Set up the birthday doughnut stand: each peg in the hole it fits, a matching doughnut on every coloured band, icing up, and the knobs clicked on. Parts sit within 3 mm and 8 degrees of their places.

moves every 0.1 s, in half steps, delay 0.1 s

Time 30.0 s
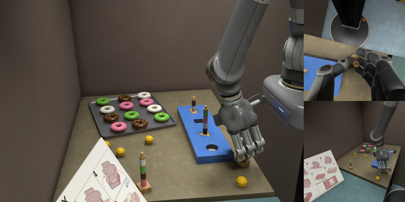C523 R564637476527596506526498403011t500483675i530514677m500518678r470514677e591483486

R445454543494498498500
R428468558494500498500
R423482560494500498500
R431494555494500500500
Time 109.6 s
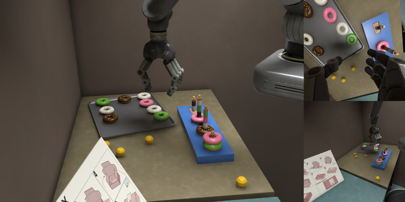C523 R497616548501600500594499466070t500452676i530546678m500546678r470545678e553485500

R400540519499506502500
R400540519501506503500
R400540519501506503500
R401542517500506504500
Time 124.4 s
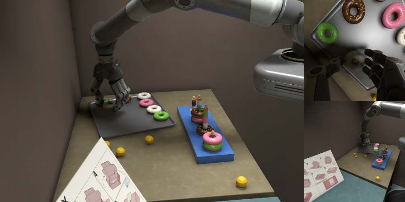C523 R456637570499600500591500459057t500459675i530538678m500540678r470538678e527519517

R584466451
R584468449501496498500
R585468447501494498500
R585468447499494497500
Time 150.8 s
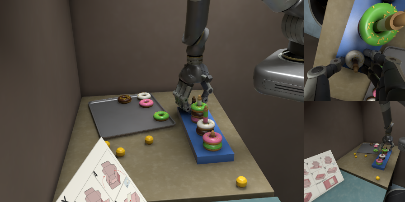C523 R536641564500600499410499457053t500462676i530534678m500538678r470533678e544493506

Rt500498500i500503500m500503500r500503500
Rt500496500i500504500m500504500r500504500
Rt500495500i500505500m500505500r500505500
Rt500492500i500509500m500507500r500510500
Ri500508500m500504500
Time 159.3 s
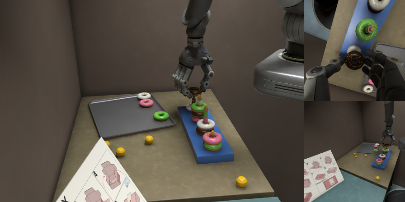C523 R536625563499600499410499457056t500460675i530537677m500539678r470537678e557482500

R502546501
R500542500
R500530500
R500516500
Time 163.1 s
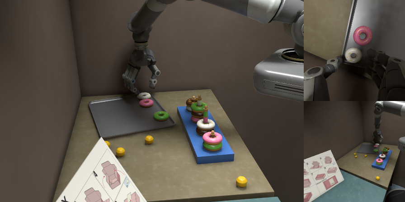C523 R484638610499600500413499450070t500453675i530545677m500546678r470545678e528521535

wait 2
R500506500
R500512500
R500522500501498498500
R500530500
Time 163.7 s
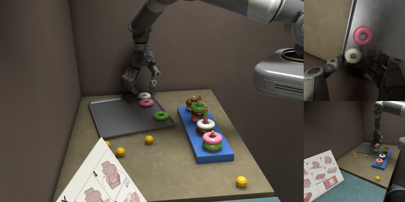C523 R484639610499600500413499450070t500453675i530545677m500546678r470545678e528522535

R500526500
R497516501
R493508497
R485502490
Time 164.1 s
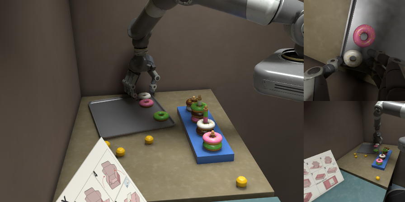C523 R484645610500600500414500449070t500453675i530545677m500546678r470545678e526526536

R481500488
R481500488
R481500488
R483500489
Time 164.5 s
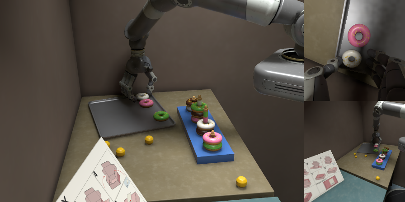C523 R480645608500600500414500450070t500453675i530545677m500546678r470545678e526527535

R495506496
R506512502
R507512505
R504508501
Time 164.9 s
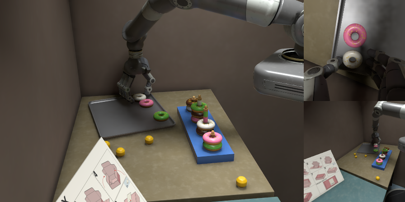C523 R479647607500600500414500450070t500453675i530545677m500546678r470545678e525528535

R500502500
R500500500
Rt500504500i500496500m500496500r500496500
Rt500505500m500495500r500495500
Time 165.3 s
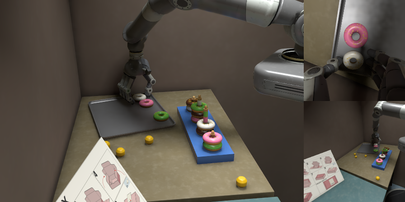C523 R479647607500600500414500450070t500453675i530545677m500545678r470545678e525528535

Ri500495500
Rt500505500i500496500m500495500r500495500
Rt500504500i500496500m500495500r500495500
Rt500504500i500496500
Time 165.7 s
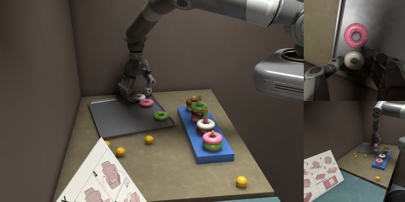C523 R479647607500600500414500449060t500457675i530540678m500540678r470540678e525528535

Rt500501500i500500501m500499500r500501500
Rt500502500i500501500r500501500
Rt500504500i500499500m500497500r500499500
Ri500499500
hold
Ri500499500m500496499
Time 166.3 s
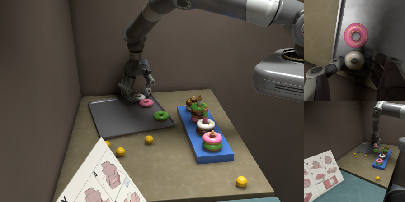C523 R479647607500600500414500449057t500460676i530538678m500540678r470537678e525528535

Rm500495499r500499500
R500498500i500499500
R500488500
R503476497
R514462486
R526452472
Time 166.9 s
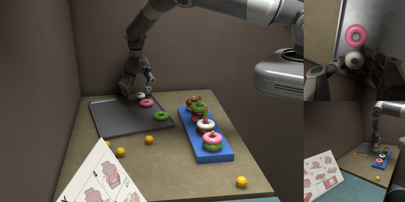C523 R480644606500600500414500449056t500460676i530537678m500539678r470536678e526527534

R542448452
R557450436498498499500
R564454430498496499500
R566458429
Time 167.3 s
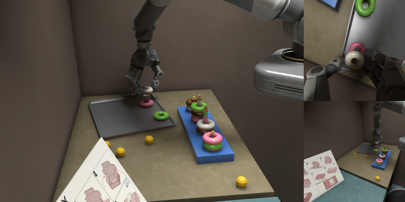C523 R490633595499600500414499449056t500460676i530537678m500539678r470536678e530513523

R568462426499498497500
R568464426501496498500
R568466426
R568466426499498497500
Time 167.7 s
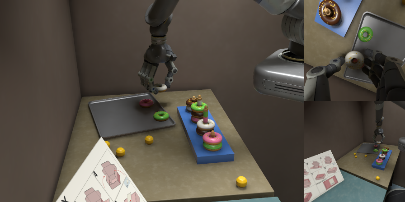C523 R506623576498600500416499446056t500460676i530537678m500539678r470536678e543494506

R568466426499498497500
R568464426499498497500
R568464426499496497500
R567466428
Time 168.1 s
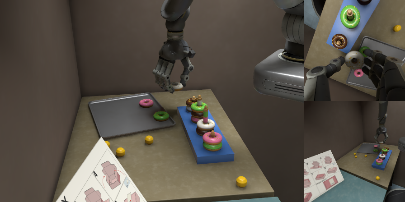C523 R521616559499600500417499445056t500460676i530537678m500539678r470536678e559482495

R567470428499498497500t500503500i500499500r500499500
R565472427499498497500e602446491
R555480436e593452504
R544490453500498500500
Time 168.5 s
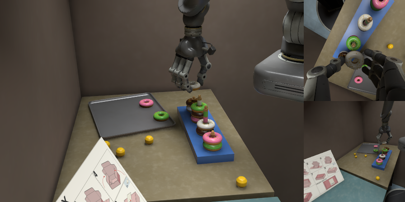C523 R535610544499600499418499443055t500460676i530536678m500539678r470536678e581470492

R524504473
R509516488
R503512499499500497500
hold
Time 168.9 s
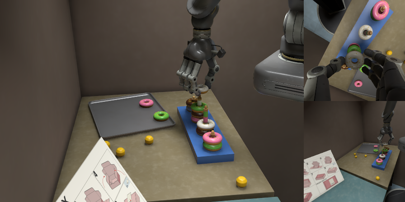C523 R538612540499600500418499443055t500460676i530536678m500539678r470536678e583469491

R500500500t500504499i500499500m500496500r500499500
hold
hold
R500510500
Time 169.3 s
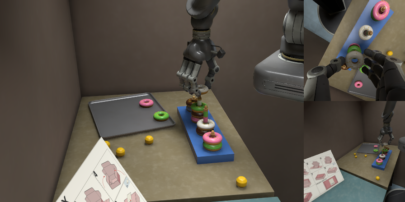C523 R538612540500600499418499443055t500461676i530536678m500539678r470535678e583469491

R501522498503498499500
R500538500i500499500m500494499
R500548500500500500500
R500542500
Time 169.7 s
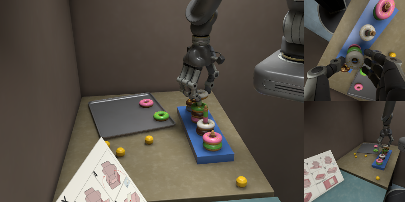C523 R538618540500600500418501442054t500461676i530535678m500539678r470535678e578472490

R502528501
R503516499
R502508501t500502500m500496500
R500504500t500501500m500499500
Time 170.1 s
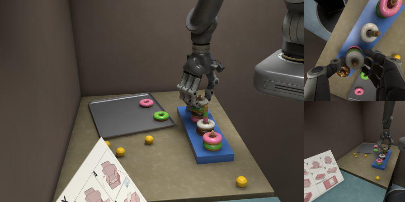C523 R539624540500600500418500442054t500461676i530535678m500539678r470535678e571475491

Rt500499500i500501500m500501500r500501500
Rt500498500i500503500m500503500r500503500
Rt500496500i500504500m500504500r500504500
Rt500495500i500505500m500505500r500505500
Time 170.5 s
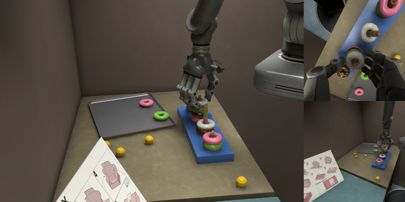C523 R539624540500600500418500442058t500460676i530537678m500541678r470537678e571475491

Rt500493500i500509500m500506500r500509500
Rt500494500m500503500
hold
hold
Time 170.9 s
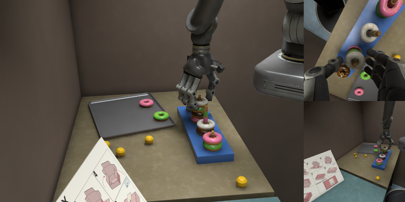C523 R539624540500600500418500442068t500454676i530544678m500546678r470544678e571475491

hold
hold
R500490500
R499478502
R492474510
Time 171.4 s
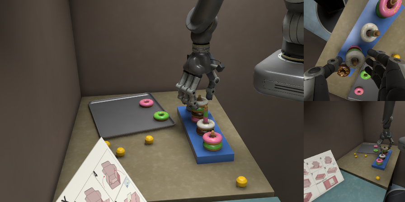C523 R538623540500600500418500442069t500453676i530545678m500546678r470546678e572475491

R479476522500496500500
R459486540500490500500
R444498555500484500500
R436510565500482500500
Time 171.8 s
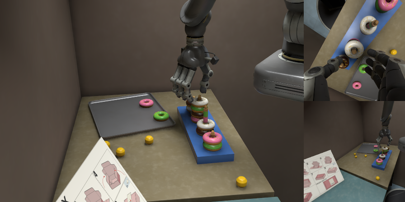C523 R530619548500600500423500436070t500453676i530545678m500546678r470546678e568476494

R432516570500480500500
R432520570502478501500
R432522568501478503500
R433522566499480502500
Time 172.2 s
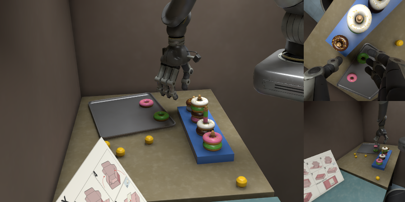C523 R515623563500600500434500425070t500453676i530545678m500546678r470546678e552486502

R432524568499480502500
R431524567501478503500
R431524567501478503500
R433526566501480503500
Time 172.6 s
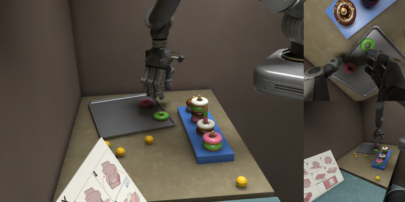C523 R502628577500600500446500416070t500453676i530545678m500546678r470546678e543494510

R438530564501482503500
R449528553501486503500
R461526539501490503500
R477522519
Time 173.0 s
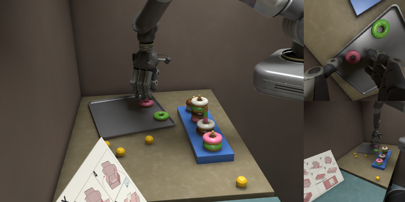C523 R489635590500600500457500410070t500453676i530545678m500546678r470546678e533508523

R493520506
R499512502
hold
hold
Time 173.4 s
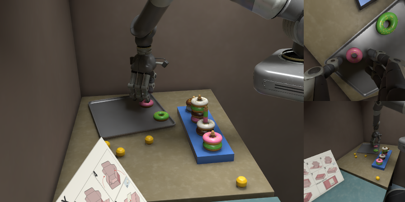C523 R488638591499600500458500409070t500453676i530545678m500546678r470546678e532510524

R501498498500500500500
R502500501
R500508500
R500518500
R500530500
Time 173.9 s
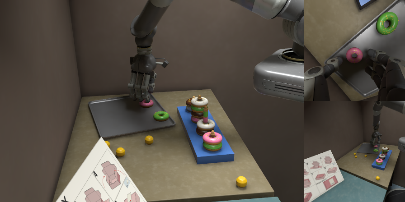C523 R488639591499600500458500409070t500453676i530545678m500546678r470546678e532511525

R500538500
R498534499
R498522499500498500500
R502512501e498504510
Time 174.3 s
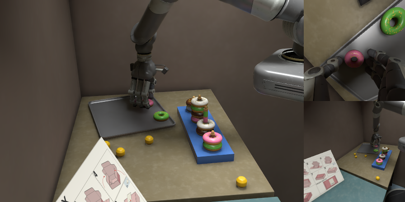C523 R488646591499600500458500409070t500453676i530545678m500546678r470546678e529516526

R502506501500500500500
hold
hold
Rt500504500i500496500m500496500r500496500
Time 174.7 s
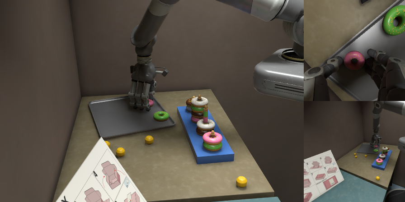C523 R488648591500600500458500409069t500453676i530545678m500546678r470546678e529516527

Rt500505500i500495500m500495500r500495500
Rt500505500m500495500
Rt500505500i500495500m500495500r500495500
Rt500505500i500495500m500495500r500495500
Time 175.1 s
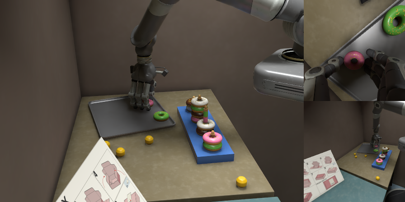C523 R488648591500600500458500409061t500457676i530541678m500541678r470541678e529516527

Rt500501500i500500501m500499500r500500501
Rt500503499i500499500m500498499r500499500
hold
Rt500504499i500498499m500496499r500498499
Rt500503500
hold
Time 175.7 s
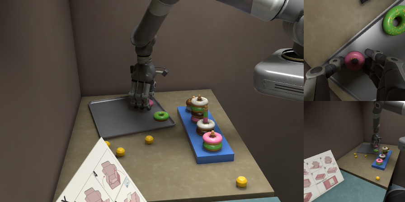C523 R488648591500600500458500409056t500460675i530537678m500539678r470538678e529516527

hold
R500488500
R501476498m500496500
R510466487500502500500
R521460474
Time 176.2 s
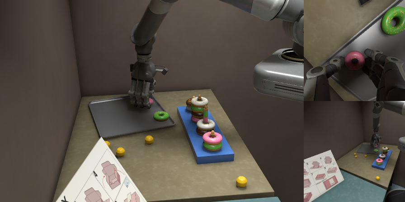C523 R488644591500600500458500409055t500460676i530537678m500539678r470537677e531512525

R533454455500506500500
R546452438500512500500
R552454428498514499500
R553456424499514497500
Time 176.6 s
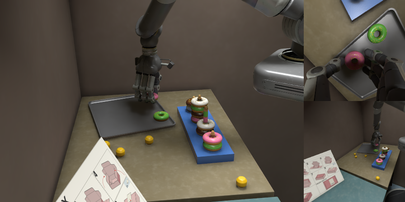C523 R496634580499600500452500412055t500460676i530537678m500538678r470537677e538499514

R553460424499512497500
R556460423501514498500t500503499i500499500r500499500
R556462423501514498500
R556462423498514499500
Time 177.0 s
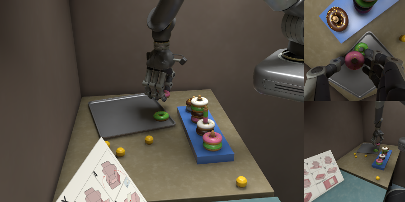C523 R508625562499600500443500418054t500461675i530537678m500538678r470537677e551487501

R555462425498514499500t500502500m500496499
R556462423499514497500t500502500
R556462423499514497500
R554462422499514497500e594450485
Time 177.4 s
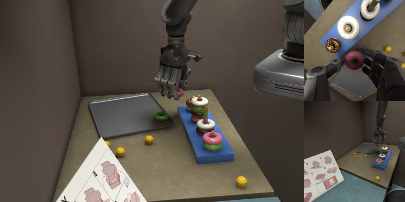C523 R519618547499600500436499423054t500461675i530537678m500538678r470537677e564478494

R556464423499514497500e603444517
R555468425501514498500e607446540
R555474425501512498500e599454554
R553482426498512499500e583464563
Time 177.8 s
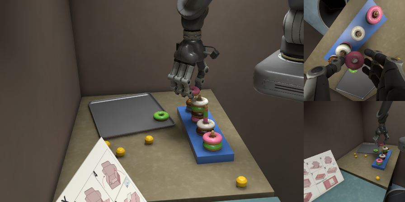C523 R533609528499600500427500432054t500461675i530537678m500538678r470537677e593464499

R540498441498508499500e549480541
R529512460499504497500
R513520477
R506522491
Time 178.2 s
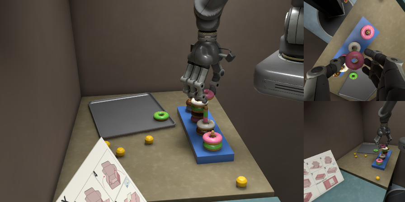C523 R541610516500600500423500436053t500461675i530537678m500538678r470537677e598462503

R502514501
hold
hold
hold
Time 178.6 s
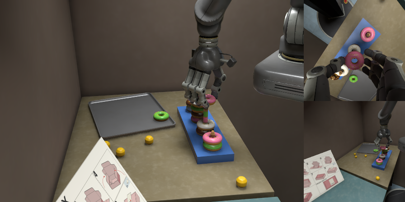C523 R541612516500600499424500436053t500461675i530537678m500538678r470537677e596463501

R499508502
R499520504
R499534502
R500544500
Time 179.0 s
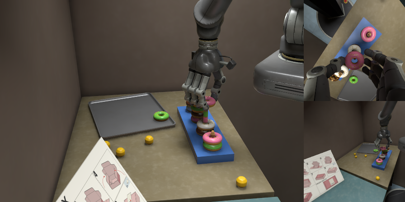C523 R541616516500600499423500436053t500461675i530537678m500538678r470537677e591465498

R502554501
R501556503
R499544502
R500528500
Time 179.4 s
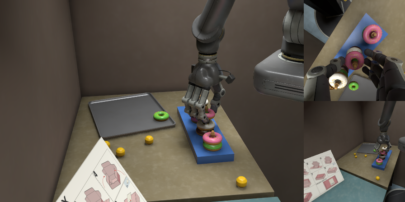C523 R541627517501600500423500436053t500461675i530537678m500538678r470537677e581469494

R503514499
R502508501501500503500m500498500
Rt500501500m500499500
Rt500499500i500501500m500501500r500501500
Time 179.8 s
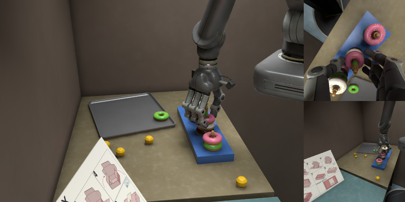C523 R541630516499600500424500436054t500461675i530537678m500538678r470537677e576471494

Rt500497500i500503500m500502500r500503500
Rt500496500i500504500m500503500r500504500
Rt500495500i500505500m500504500r500505500
Rt500493500i500507500m500506500r500506500
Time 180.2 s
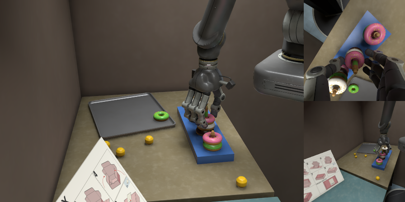C523 R541630516499600500424500436060t500458675i530540677m500541678r470540677e576471494

Rr500505500
hold
Rr500502501
hold
Ri500501501
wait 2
R500488500
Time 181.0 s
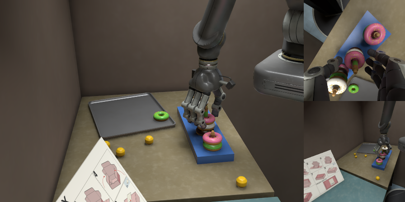C523 R541630516499600500424499436070t500452675i530546678m500545678r470545678e576471494

R498472499
R497446503500496500500
R493426508500490500500i500499500
R480426522500482500500e562470539
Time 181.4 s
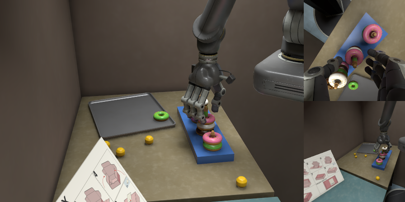C523 R540621517499600500425499434070t500452675i530546678m500545678r470545678e588466496

R465438540501474498500e530482538
R448464557501468498500e482506502
R438494566501466498500e435528468
R434522571500464500500e403546458
